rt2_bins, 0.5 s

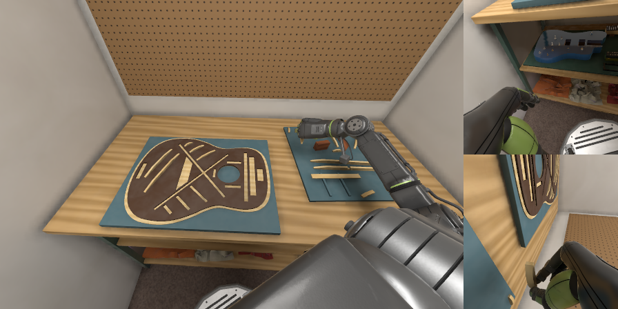R 455 -570 972, 66 -38 -64, 50 87 0, 1, tips 15 32 124, 17 51 125, 6 44 67, -10 40 59, -21 40 53. L 146 220 773, -8 -38 -92, -98 -13 14, 96, tips 15 12 123, 21 -106 124, 4 -106 125, -13 -107 122, -28 -104 102. Base. Head -29 46. Camera 90 -40 1435, 61 -33 -72, -48 -88 0

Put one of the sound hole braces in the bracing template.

0 129 129 128 128 128 128 255 128 128 128 128 128 128 128 129 126 128 129 127 128 128 128 129 129 128 128 128 128 0 128 128 128 128 128 128 128 128 128 128 128 128 128 128 128 123 122 133 128 128
